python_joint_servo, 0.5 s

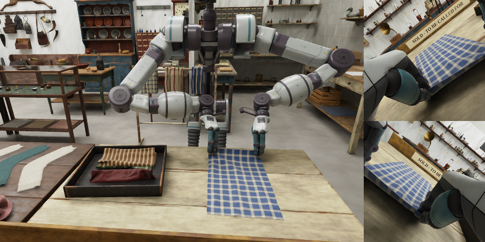R joints 63 33 -104 131 -19 -96 92, 445 30 852, 38 0 -93, 92 14 37, 0, tips 17 51 153, 31 62 155, 6 65 155. L joints 60 73 -97 137 -16 -63 94, 450 243 852, 27 1 -96, -96 10 -27, 0, tips 22 -53 154, 31 -67 156, 7 -59 154. Torso joints 534. Base. Camera 1499 11 1402, -93 -11 -36, -11 99 -2
right.servo_j([1.101, 0.568, -1.822, 2.283, -0.327, -1.677, 1.613])
right.gripper.move(0.000)
right.move_thumb(0.017, 0.051, 0.153)
right.move_index(0.031, 0.062, 0.155)
right.move_middle(0.006, 0.065, 0.155)
left.servo_j([1.040, 1.266, -1.692, 2.397, -0.274, -1.102, 1.637])
left.gripper.move(0.000)
left.move_thumb(0.022, -0.053, 0.154)
left.move_index(0.031, -0.067, 0.156)
left.move_middle(0.007, -0.059, 0.154)
torso.move(0.534)
base.move(0.000, 0.000, 0.000)

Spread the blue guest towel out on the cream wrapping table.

right.servo_j([1.065, 0.561, -1.857, 2.281, -0.381, -1.697, 1.630])
right.move_thumb(0.022, 0.064, 0.149)
right.move_index(0.030, 0.053, 0.151)
right.move_middle(0.006, 0.061, 0.153)
left.servo_j([0.993, 1.264, -1.717, 2.398, -0.351, -1.118, 1.674])
left.move_thumb(0.024, -0.079, 0.143)
left.move_index(0.029, -0.049, 0.148)
left.move_middle(0.007, -0.052, 0.150)
